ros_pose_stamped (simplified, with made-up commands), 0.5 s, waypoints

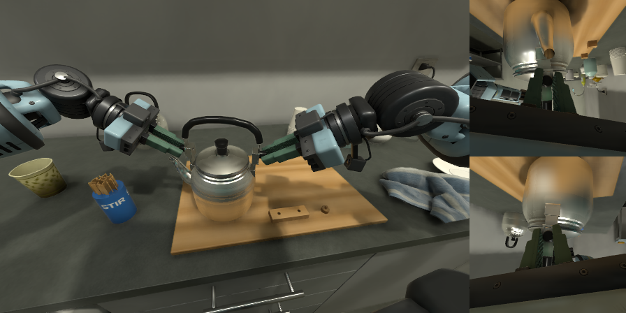R 427 -164 164, 47 66 -59, -88 38 -28, 16. L 508 22 163, -18 -80 -57, 89 -38 25, 16. Base. Head -15 34. Camera 179 -23 347, 80 -21 -56, -26 -97 0
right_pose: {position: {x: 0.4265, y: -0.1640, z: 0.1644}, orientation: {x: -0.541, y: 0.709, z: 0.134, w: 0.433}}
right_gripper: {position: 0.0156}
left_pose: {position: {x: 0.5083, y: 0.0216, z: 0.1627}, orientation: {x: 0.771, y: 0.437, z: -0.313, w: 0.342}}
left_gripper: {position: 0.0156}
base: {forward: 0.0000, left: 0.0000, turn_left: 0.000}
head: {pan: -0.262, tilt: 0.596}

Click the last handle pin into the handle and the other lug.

right_pose: {position: {x: 0.4266, y: -0.1640, z: 0.1644}, orientation: {x: -0.540, y: 0.708, z: 0.135, w: 0.434}}
right_gripper: {position: 0.0286}
left_pose: {position: {x: 0.5089, y: 0.0227, z: 0.1636}, orientation: {x: 0.771, y: 0.437, z: -0.314, w: 0.342}}
left_gripper: {position: 0.0286}
head: {pan: -0.262, tilt: 0.594}
